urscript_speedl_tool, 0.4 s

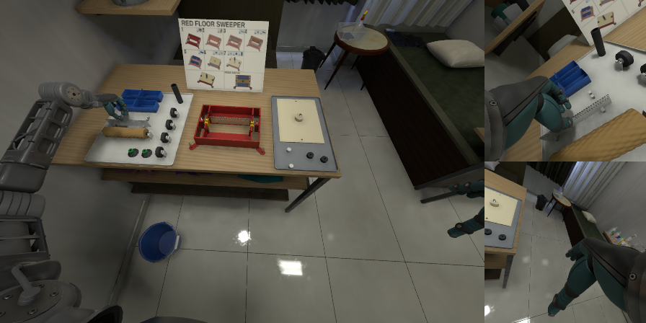R 480 368 79, 0 100 -1, 58 1 81, 96, tips 15 -12 123, 21 106 124, 4 106 125, -13 107 122. L -534 533 525, 0 100 0, -7 0 -100, 17, tips 15 -31 124, 24 -63 125, 6 -63 125, -10 -40 66. Base. Head 19 61. Camera 1445, 0 88 48, 100 0 0

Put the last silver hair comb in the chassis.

speedl(in_tool([0.000, 0.000, 0.000, 0.00, 0.00, 0.00]), a=5) # right
rq_move(0) # right
set_thumb([0.000, 0.000, 0.000]) # right
set_index([0.000, 0.000, 0.000]) # right
set_middle([0.000, 0.000, 0.000]) # right
set_ring([0.000, 0.000, 0.000]) # right
speedl(in_tool([-0.003, 0.002, 0.024, 0.00, 0.00, 0.00]), a=5) # left
rq_move(211) # left
set_thumb([0.000, 0.000, 0.000]) # left
set_index([0.000, 0.000, 0.000]) # left
set_middle([0.000, 0.000, 0.000]) # left
set_ring([0.000, 0.000, 0.000]) # left
set_base([0.000, 0.000, 0.000])
set_head([0.00, 0.00])
